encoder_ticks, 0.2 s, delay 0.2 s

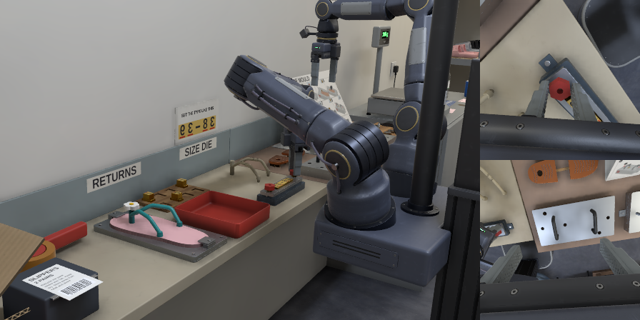R joints 18 13 13 79 -23 87 -5, 443 -365 1102, 0 0 -100, 0 -100 0, 110. L joints -14 72 51 85 -67 75 -44, 399 -136 858, 0 0 -100, -77 64 0, 31. Torso joints 491. Camera -426 1311 1351, 56 -78 -27, -81 -59 4
2258,2193,2196,2946,1788,3035,1992,110,1894,2872,2628,3020,1289,2900,1546,31,491

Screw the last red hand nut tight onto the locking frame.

2258,2193,2196,2946,1788,3035,1992,110,1922,2909,2686,3019,1236,2944,987,0,491
